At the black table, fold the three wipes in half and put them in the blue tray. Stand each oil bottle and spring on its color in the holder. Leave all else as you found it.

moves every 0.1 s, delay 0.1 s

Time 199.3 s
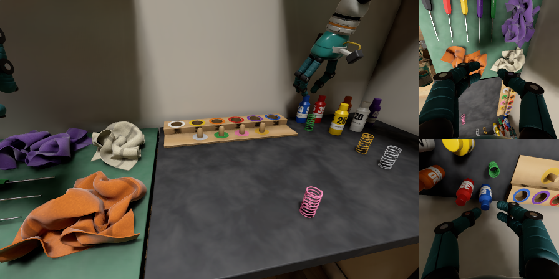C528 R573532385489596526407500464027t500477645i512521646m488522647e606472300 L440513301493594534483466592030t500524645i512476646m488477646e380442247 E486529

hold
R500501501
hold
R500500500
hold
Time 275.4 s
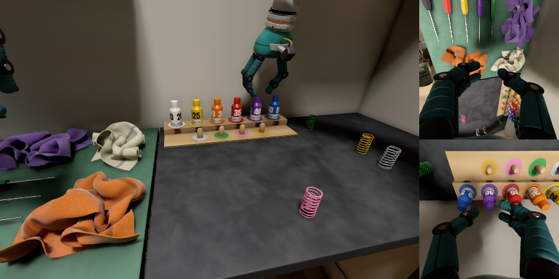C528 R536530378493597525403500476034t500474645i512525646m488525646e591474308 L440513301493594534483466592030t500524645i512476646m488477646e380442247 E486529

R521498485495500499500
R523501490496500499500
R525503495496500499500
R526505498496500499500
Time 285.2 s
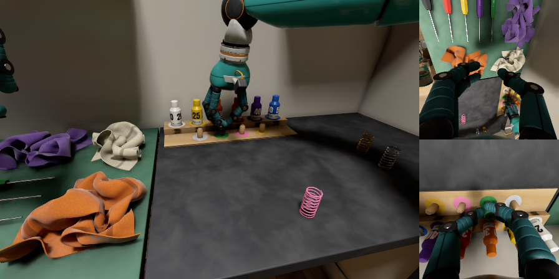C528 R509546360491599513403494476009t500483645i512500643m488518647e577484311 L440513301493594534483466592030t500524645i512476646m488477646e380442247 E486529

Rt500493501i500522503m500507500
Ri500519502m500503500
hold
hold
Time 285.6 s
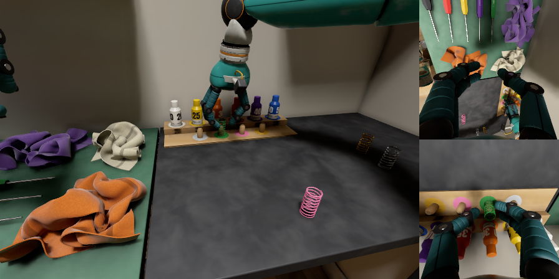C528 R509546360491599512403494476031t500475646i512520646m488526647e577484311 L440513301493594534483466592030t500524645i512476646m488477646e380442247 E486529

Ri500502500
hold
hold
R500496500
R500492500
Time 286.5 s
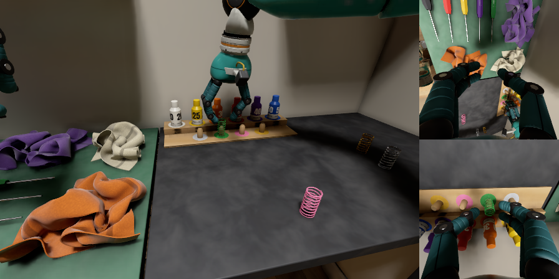C528 R509542359491599513403494476033t500474646i512525646m488525647e578482311 L440513301493594534483466592030t500524645i512476646m488477646e380442247 E486529

R508490494
R516491490500500499500
R527493485500500498500
R535494483499500497500
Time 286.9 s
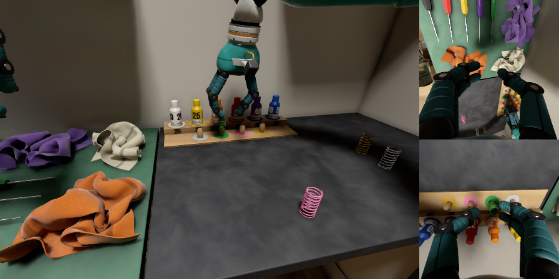C528 R514537356491599513403495476033t500474646i512525646m488525647e582480310 L440513301493594534483466592030t500524645i512476646m488477646e380442247 E486529

R538496486
R537499489499500499500
R538500491500500499500e531490486
R540499493500500499500
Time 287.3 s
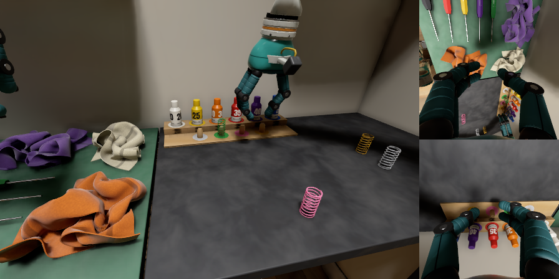C528 R531536350494599512403497476033t500474646i512525646m488525647e596478305 L440513301493594534483466592030t500524645i512476646m488477646e380442247 E486529

R541499494499500499500
R541500495
R542500495500500499500
R542500496500500498500
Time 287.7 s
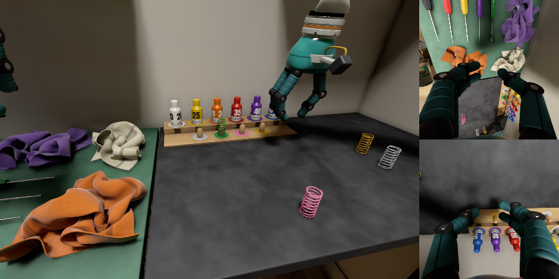C528 R549536348495599512403498476033t500474646i512525646m488525647e610473297 L440513301493594534483466592030t500524645i512476646m488477646e380442247 E486529

R541500495
R541500495
R542501494
R543502494
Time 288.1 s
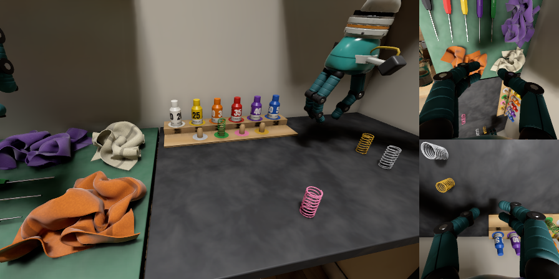C528 R567536345497599512403500476033t500474646i512525646m488525647e621467288 L440513301493594534483466592030t500524645i512476646m488477646e380442247 E486529

R540504494
R537505494
R530507495
R521509497
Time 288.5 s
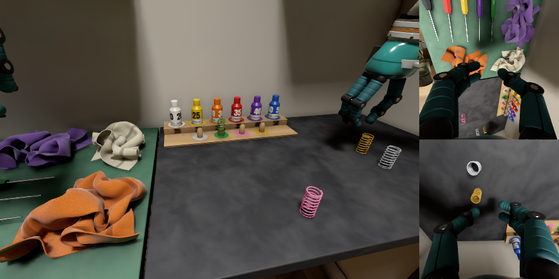C528 R584537343497599512403500476033t500474646i512525646m488525647e628461278 L440513301493594534483466592030t500524645i512476646m488477646e380442247 E486529

R513512498
R508515499
R504515499
R501513500
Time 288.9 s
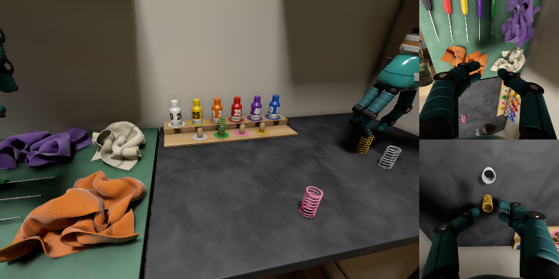C528 R590543342497599512403500476033t500474646i512525646m488525647e630460275 L440513301493594534483466592030t500524645i512476646m488477646e380442247 E486529

R500511500
R500510500
R500506500
hold
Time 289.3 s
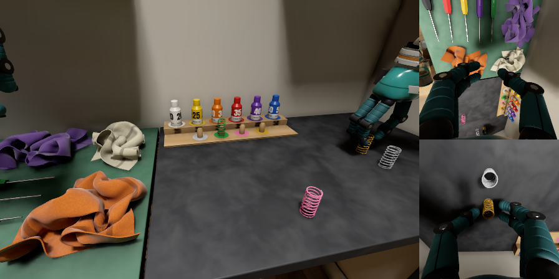C528 R590548342497599512403500476033t500474646i512525646m488525647e629463276 L440513301493594534483466592030t500524645i512476646m488477646e380442247 E486529

hold
R501501500t500505500i500496500m500496500
Rt500506500i500490500m500489500
Rt500506500m500495500
Rt500506500i500495500m500494500
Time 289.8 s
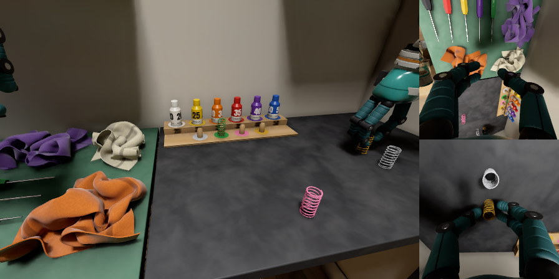C528 R590548342497599512403500476023t500479646i512519647m488519647e629463276 L440513301493594534483466592030t500524645i512476646m488477646e380442247 E486529

Rt500503499i500500499m500498499
Rt500505498i500497499m500495499
Rt500502499i500499500m500499499
Rt500505499i500497500m500497499
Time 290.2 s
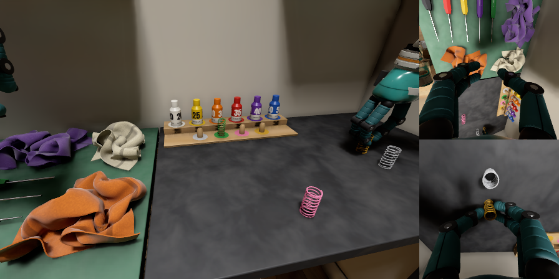C528 R590548342497599512403500476015t500483645i512515646m488516646e629463276 L440513301493594534483466592030t500524645i512476646m488477646e380442247 E486529

Rm500497499
Ri500498499m500496499
Ri500498499m500495499
Rt500502499m500496499
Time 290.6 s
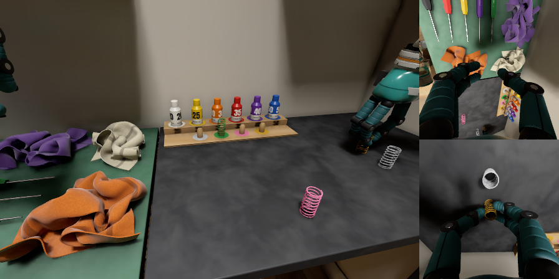C528 R590548342497599512403500476013t500485645i512514646m488516646e629463276 L440513301493594534483466592030t500524645i512476646m488477646e380442247 E486529

Rt500503499i500499500m500496499
R500497500t500504499i500498500m500495499
R500493500t500503499i500499500m500496499
R499489500
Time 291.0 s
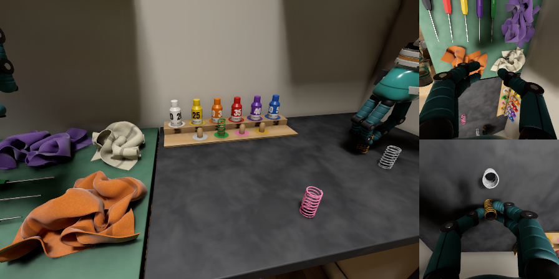C528 R590547342497599512403500476013t500485645i512513646m488516647e629463276 L440513301493594534483466592030t500524645i512476646m488477646e380442247 E486529

R497488500e498492502
R492487503t500504499i500498500m500495499
R486487506500500501500m500495498
R477488509
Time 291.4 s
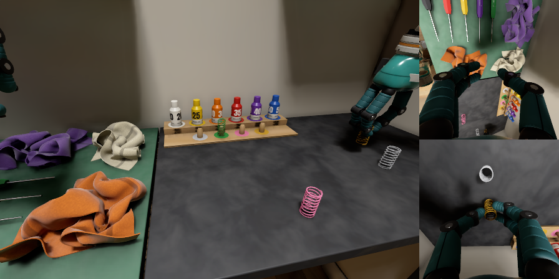C528 R587542343497599512403500476013t500485645i512513646m488516647e629460276 L440513301493594534483466592030t500524645i512476646m488477646e380442247 E486529

R471489512500500501500
R468492514500500501500t500503499i500500499m500497500
R467496514500500501500
R466499514501500501500m500497499
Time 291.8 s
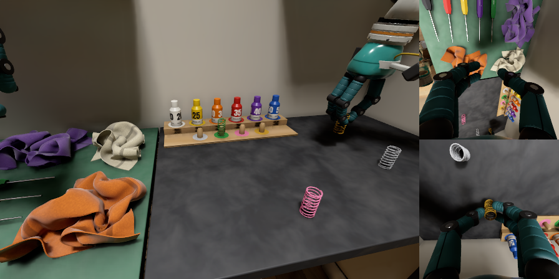C528 R575538348495599512403498476013t500484646i512513646m488516647e625464283 L440513301493594534483466592030t500524645i512476646m488477646e380442247 E486529

R465500515501500502500i500499500m500496498
R465500516
R466500515500500501500
R467500515
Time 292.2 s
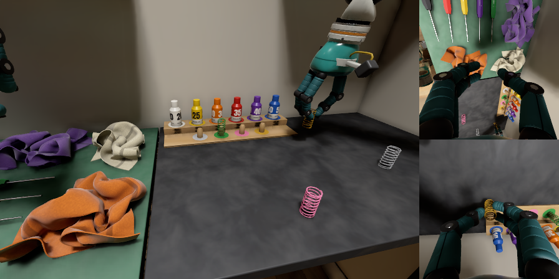C528 R559538355493599512403496476013t500484646i512514646m488516646e616471292 L440513301493594534483466592030t500524645i512476646m488477646e380442247 E486529

R469499514501500501500
R473499513
R477500512500500501500
R480501511500500501500
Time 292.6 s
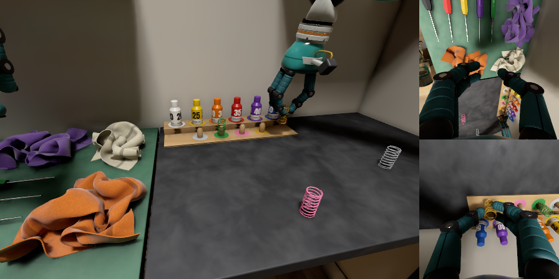C528 R547537360492599513403495476013t500484646i512513646m488516646e606475300 L440513301493594534483466592030t500524645i512476646m488477646e380442247 E486529

R483502510
R487503508
R490503506
R493503505
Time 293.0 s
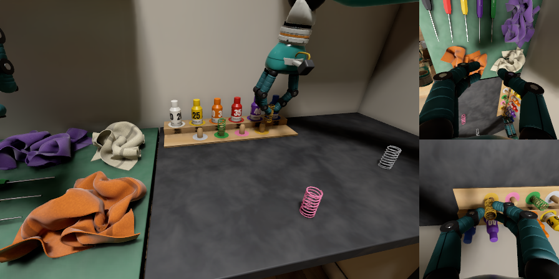C528 R540538364491599513403495476013t500484646i512513646m488516646e599478304 L440513301493594534483466592030t500524645i512476646m488477646e380442247 E486529

R495503504
hold
hold
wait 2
R500500501498500500500
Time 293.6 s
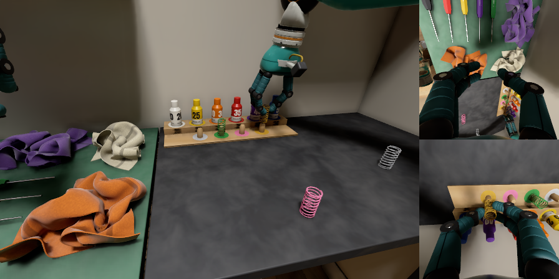C528 R538539366491599513403495476013t500484646i512513646m488516646e596479305 L440513301493594534483466592030t500524645i512476646m488477646e380442247 E486529

R500501502496500500500
R499501502495500500500
R499502502495500500500
R500502501
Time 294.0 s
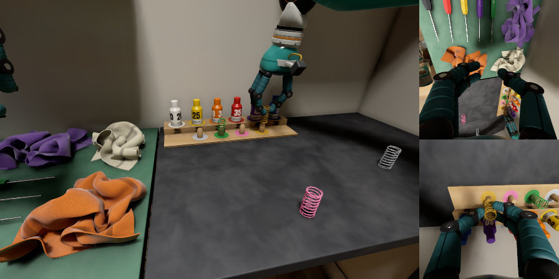C528 R538540366491599508403493476013t500484646i512513646m488516646e594479306 L440513301493594534483466592030t500524645i512476646m488477646e380442247 E486529

R500503500
R500504500
R500505500e500499500
R500506500
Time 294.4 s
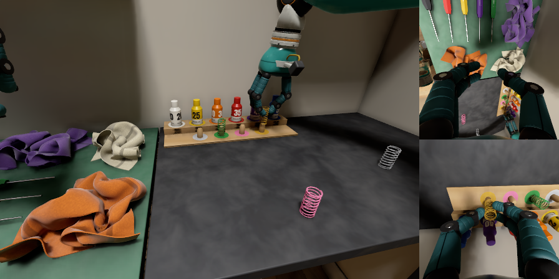C528 R538541366491599505403493477013t500484646i512513646m488516646e592479307 L440513301493594534483466592030t500524645i512476646m488477646e380442247 E486529

R501506500
R500507500
R500506501
R500506500
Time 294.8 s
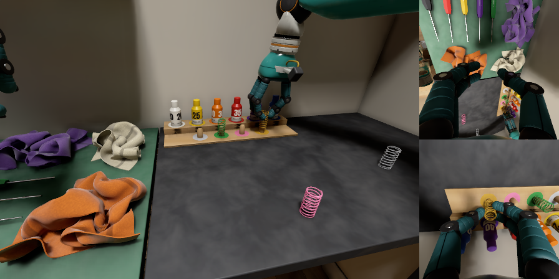C528 R538544366491599505403493477013t500484646i512513646m488516646e592480307 L440513301493594534483466592030t500524645i512476646m488477646e380442247 E486529

R500506500
R500504500
R500503500
hold
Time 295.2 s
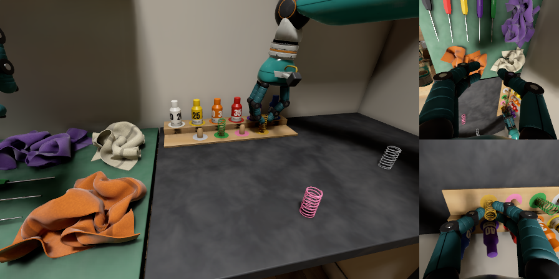C528 R538546367491599505403493477013t500484646i512513646m488516646e592481307 L440513301493594534483466592030t500524645i512476646m488477646e380442247 E486529

hold
hold
Rt500502500m500498500
R500500500t500499500i500499500m500499500
Rt500498500i500502500m500502500
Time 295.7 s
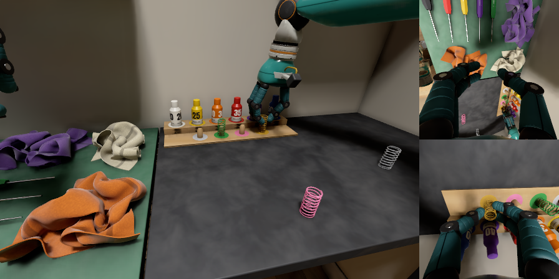C528 R538546366491599505403493477013t500484646i512513646m488516646e592481307 L440513301493594534483466592030t500524645i512476646m488477646e380442247 E486529

Rt500497500i500503500m500503500
Rt500496500i500505500m500504500
Rt500492500i500509500m500508500
Ri500509501
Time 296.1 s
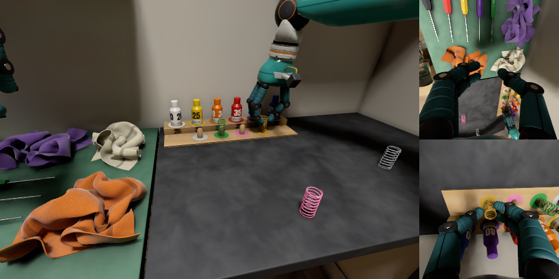C528 R538547366491599506403493477019t500481646i512516646m488519647e592481307 L440513301493594534483466592030t500524645i512476646m488477646e380442247 E486529

hold
Ri500503500m500502500
hold
Ri500501500
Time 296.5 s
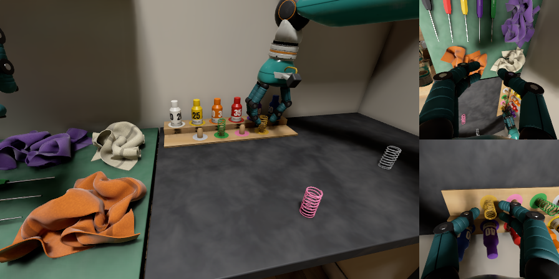C528 R538546366491599506403493477033t500474646i512525647m488525647e592481307 L440513301493594534483466592030t500524645i512476646m488477646e380442247 E486529

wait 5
R500497500
R500493499
R500489499
R501488499
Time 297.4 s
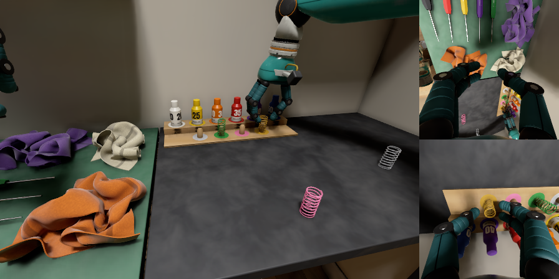C528 R538545366491599506403493477033t500474646i512525647m488525647e592481306 L440513301493594534483466592030t500524645i512476646m488477646e380442247 E486529

R501489498
R501490497
R506490492500500499500
R514490485501500498500
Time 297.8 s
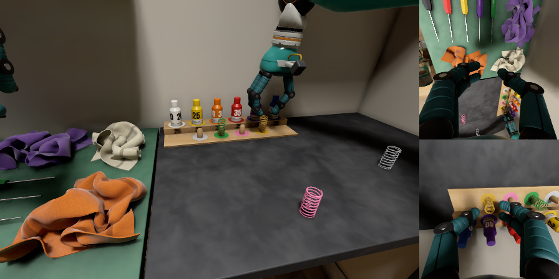C528 R538540365491599506403493477033t500474646i512525647m488525647e593479306 L440513301493594534483466592030t500524645i512476646m488477646e380442247 E486529

R524492478502500498500
R531494473502500499500
R533496472501500499500
R532498474501500499500e532484477
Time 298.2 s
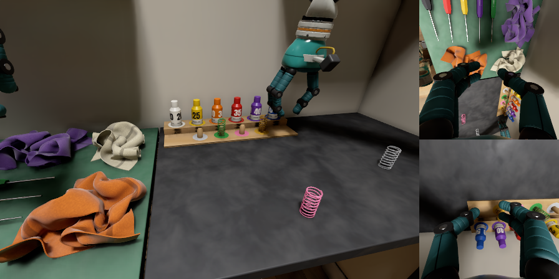C528 R550536355494599509403496477033t500474646i512525647m488525647e606475300 L440513301493594534483466592030t500524645i512476646m488477646e380442247 E486529

R533499476501499499500
R534499477
R535499478500500499500
R535500478501500499500
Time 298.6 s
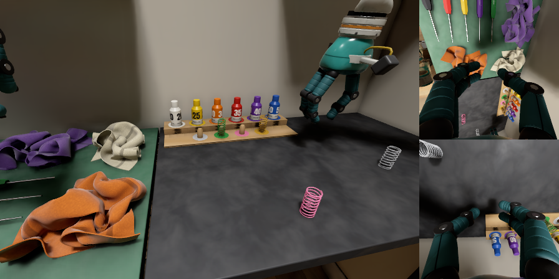C528 R564536345495599510403498476033t500474646i512525647m488525647e619468289 L440513301493594534483466592030t500524645i512476646m488477646e380442247 E486529

R534500479501500499500
R534500479
R534502479500500499500
R534505480
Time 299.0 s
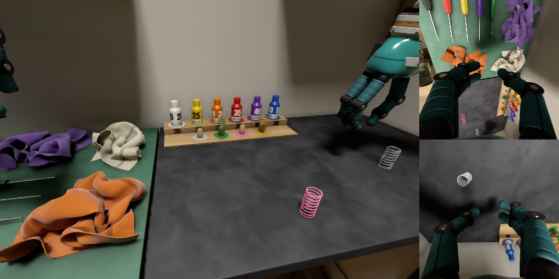C528 R577536337496599512403499476033t500474646i512525647m488525647e629458276 L440513301493594534483466592030t500524645i512476646m488477646e380442247 E486529

R529508483
R522510487
R515513492
R508515496
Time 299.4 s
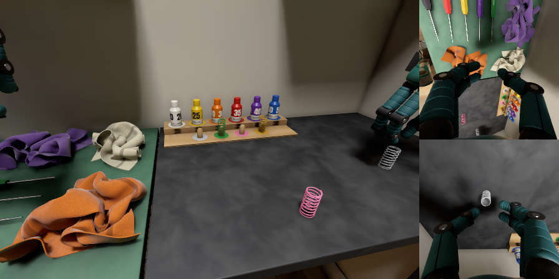C528 R591540329497599512403500476033t500474646i512525647m488525647e632450267 L440513301493594534483466592030t500524645i512476646m488477646e380442247 E486529

R504515498
R501514499
R500512500
R500510500
